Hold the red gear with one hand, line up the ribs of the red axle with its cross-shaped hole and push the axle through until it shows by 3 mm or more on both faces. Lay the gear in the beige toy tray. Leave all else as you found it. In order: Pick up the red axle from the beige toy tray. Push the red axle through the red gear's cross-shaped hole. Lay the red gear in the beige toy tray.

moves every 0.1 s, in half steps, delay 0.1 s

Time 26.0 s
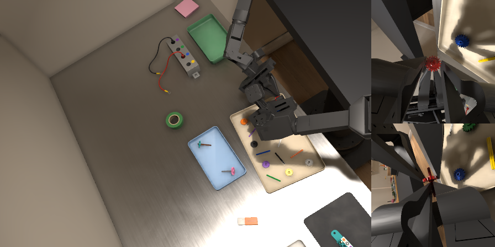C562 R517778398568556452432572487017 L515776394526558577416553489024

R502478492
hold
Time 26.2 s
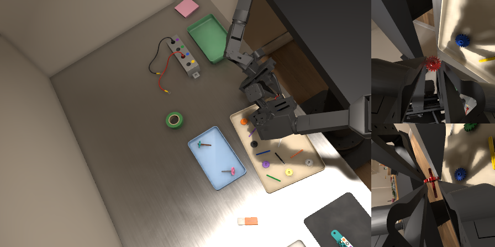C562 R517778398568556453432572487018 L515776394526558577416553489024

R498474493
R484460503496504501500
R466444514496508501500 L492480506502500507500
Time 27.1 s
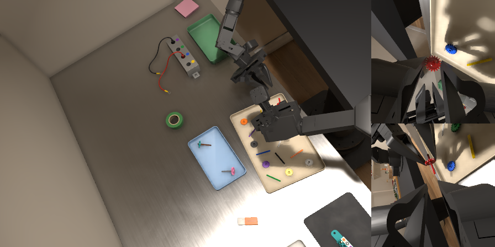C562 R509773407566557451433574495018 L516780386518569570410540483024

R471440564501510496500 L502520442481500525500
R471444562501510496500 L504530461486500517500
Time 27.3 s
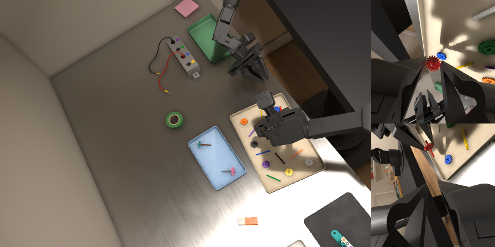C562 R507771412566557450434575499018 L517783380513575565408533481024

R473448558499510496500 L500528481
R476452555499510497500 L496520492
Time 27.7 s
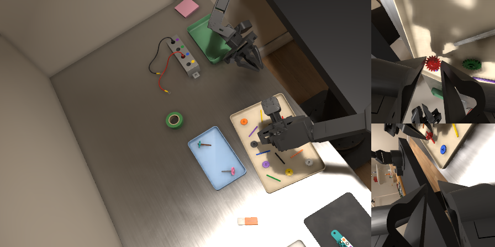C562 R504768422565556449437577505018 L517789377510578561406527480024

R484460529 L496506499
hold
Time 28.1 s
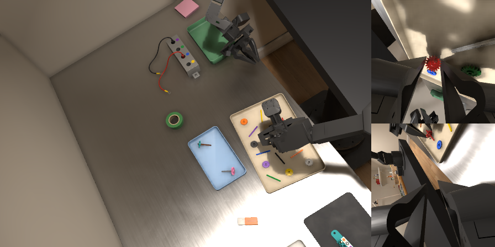C562 R502767427565556448438578508018 L517791377509578562406527480024

hold
L495494496501498503510
hold
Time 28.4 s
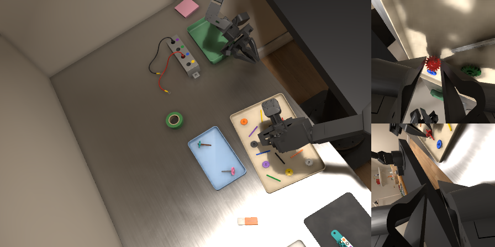C562 R502767427565556449439578508018 L517791377509578562406527479024

hold
hold
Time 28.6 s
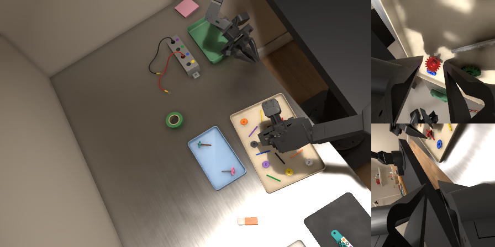C562 R502767427565556449439578508018 L517791377509578562406527479034

L495488496
L490456491501500504500
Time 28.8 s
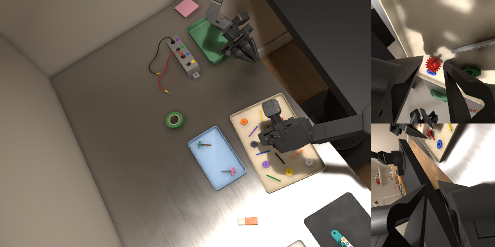C562 R502767427565556449439578508018 L517791377509578562406527479034

L490422480499498508500
L500386460500496513500
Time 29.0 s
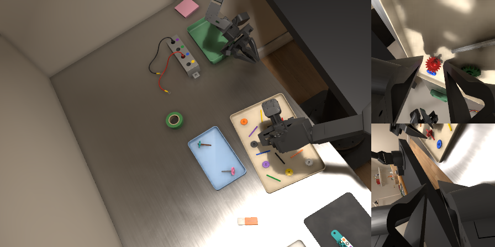C562 R502767427565556449439578508018 L518791377510578562406528480034

L510362442502490520515
L524360432503484522500
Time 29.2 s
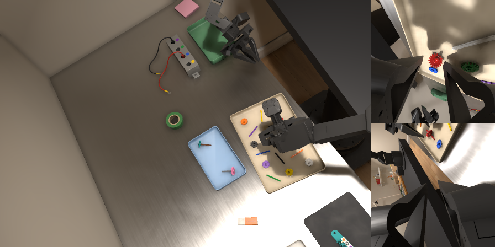C562 R502767427565556449439578508018 L518783374508578561406526479040

L530370434505480525500
L529382444505480525500
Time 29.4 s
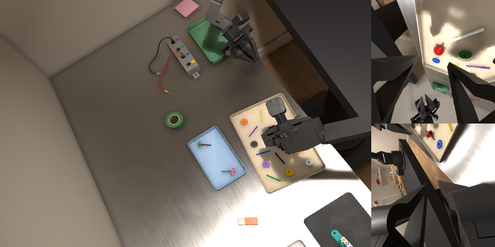C562 R502767427565556449439578508018 L520774369502578562406522475049

L525398456503484524500
L518426470503488518500
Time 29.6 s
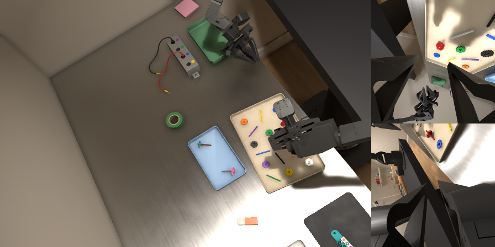C562 R502767427565556449439578508018 L523766364495578563406518470049

hold
hold
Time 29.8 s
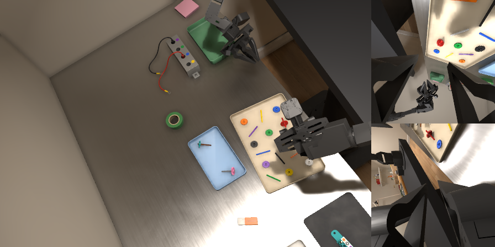C562 R502767427565556449439578508018 L525762362490577563407514467049

L499476497
hold
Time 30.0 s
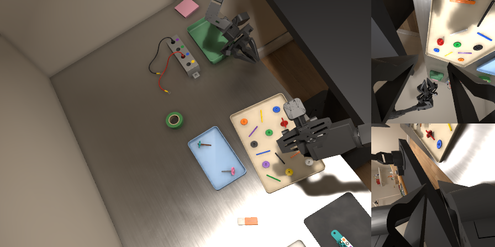C562 R502767427565556449439578508018 L525762362490577563407514467049

hold
hold
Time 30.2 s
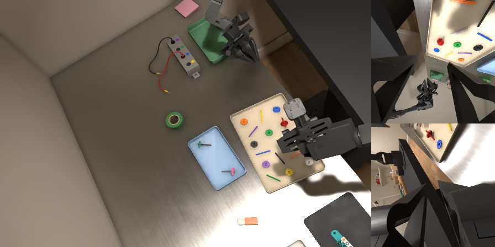C562 R502767427565556449439578508018 L525762362489577563407514467049

hold
hold
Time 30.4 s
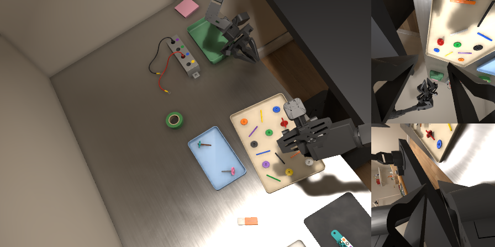C562 R502767427565556449439578508018 L525761362489577563407514467049

hold
hold
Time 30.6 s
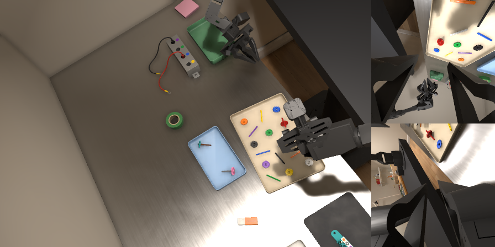C562 R502767427565556449439578508018 L525761362489577563407514467049

hold
hold
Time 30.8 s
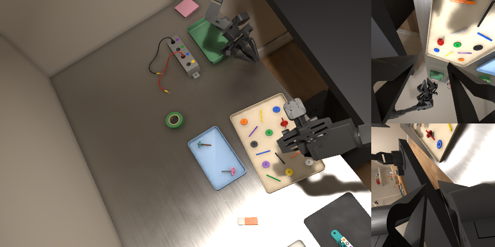C562 R502767427565556449439578508018 L525761362489577563407514467049

hold
hold
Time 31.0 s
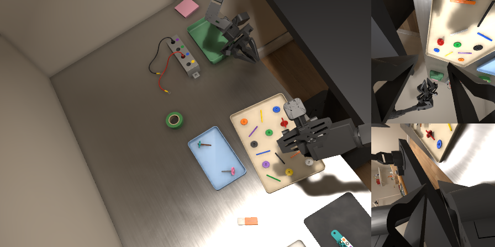C562 R502767427565556449439578508018 L525761362489577563407514467049

hold
hold
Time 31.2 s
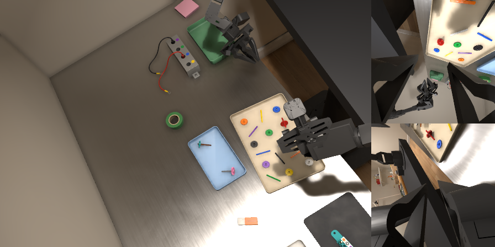C562 R502767427565556449439578508018 L525761362489577563407514467049

done
